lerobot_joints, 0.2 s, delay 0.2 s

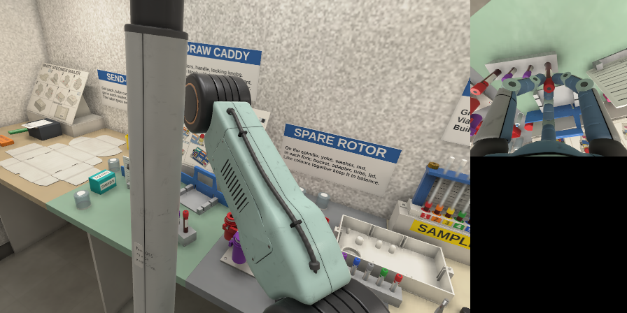R joints -59 51 65 -5 61 27, 328 552 965, 0 0 -100, 83 56 1, 13, tips 0 -14 146, 13 7 146, -12 7 146. Torso joints 311. Base. Camera -225 36 1474, 81 38 -44, 46 -88 8
{"j1.pos": -58.8, "j2.pos": 51.4, "j3.pos": 64.7, "j4.pos": -4.9, "j5.pos": 61.1, "j6.pos": 26.8, "grip.pos": 9, "thumb_x.pos": 0.0, "thumb_y.pos": -14.1, "thumb_z.pos": 146.4, "index_x.pos": 13.0, "index_y.pos": 7.3, "index_z.pos": 146.2, "middle_x.pos": -12.4, "middle_y.pos": 7.0, "middle_z.pos": 146.3, "t1.pos": 311.3, "forward.pos": 0.0, "left.pos": 0.0, "turn_left.pos": 0.0}

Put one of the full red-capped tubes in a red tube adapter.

{"j1.pos": -59.1, "j2.pos": 45.9, "j3.pos": 61.8, "j4.pos": -4.6, "j5.pos": 69.5, "j6.pos": 26.3, "grip.pos": 0, "thumb_x.pos": 0.0, "thumb_y.pos": -5.2, "thumb_z.pos": 142.1, "index_x.pos": 1.7, "index_y.pos": 1.0, "index_z.pos": 140.1, "middle_x.pos": -0.7, "middle_y.pos": 0.7, "middle_z.pos": 139.5, "t1.pos": 311.3, "forward.pos": 0.0, "left.pos": 0.1, "turn_left.pos": 0.0}
